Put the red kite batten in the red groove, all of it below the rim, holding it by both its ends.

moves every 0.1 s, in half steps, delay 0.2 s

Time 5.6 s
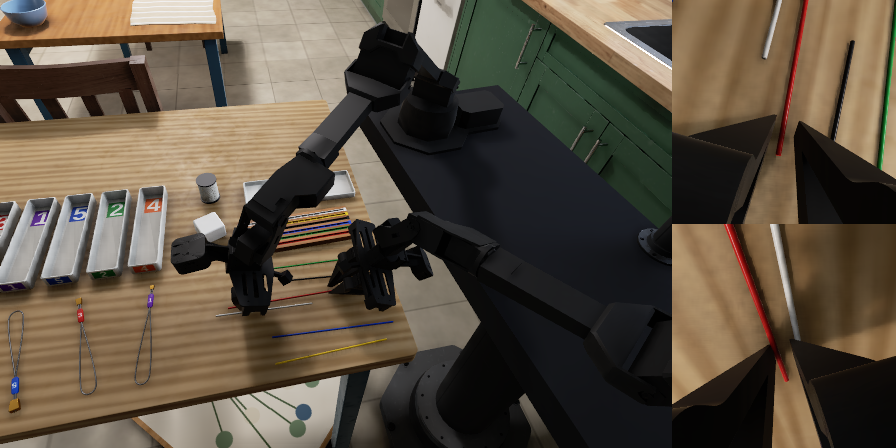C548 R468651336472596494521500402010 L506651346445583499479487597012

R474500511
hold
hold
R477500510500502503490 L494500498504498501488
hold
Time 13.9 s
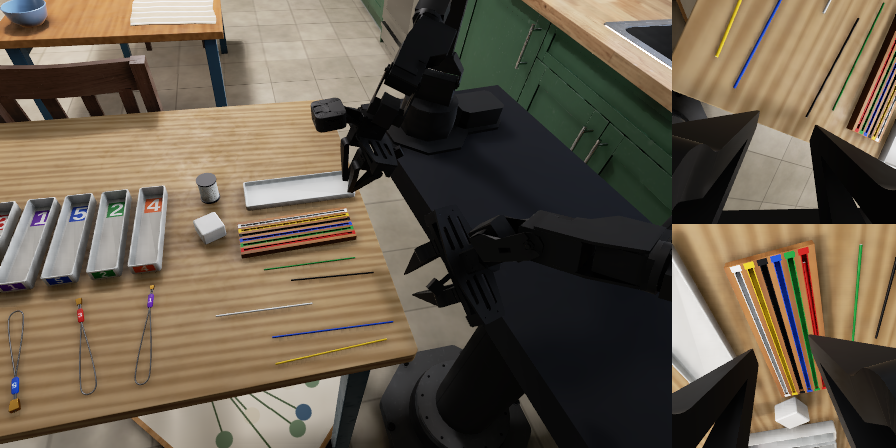C548 R510624385464593494526504404029 L535624333458587526461457581030

hold
hold
hold
hold
hold
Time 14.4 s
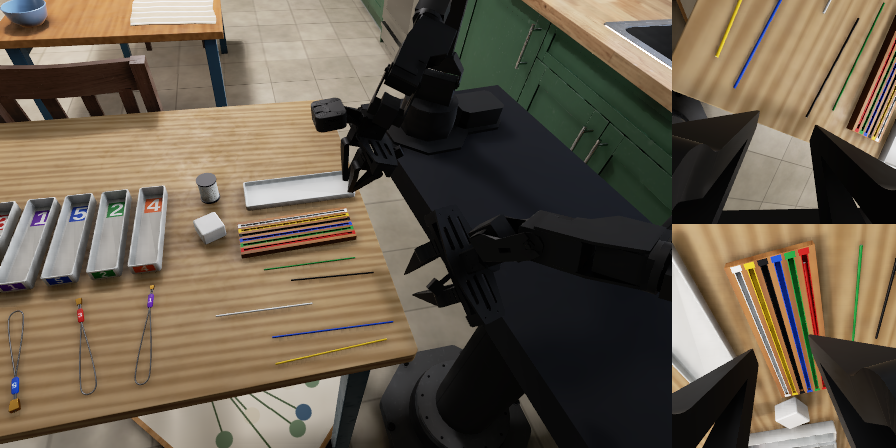C548 R510624385464593495526504404029 L535624333458587526460457581030

hold
hold
hold
hold
hold
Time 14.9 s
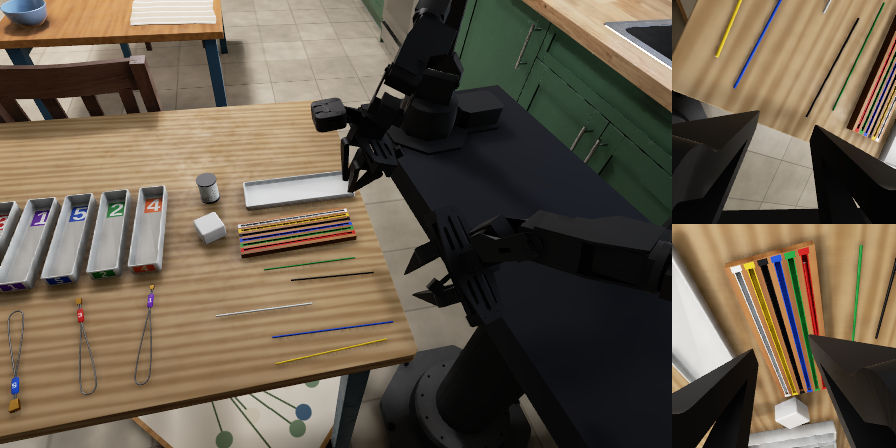C548 R510624385464593495526504404029 L535624333458587526460457581030

done
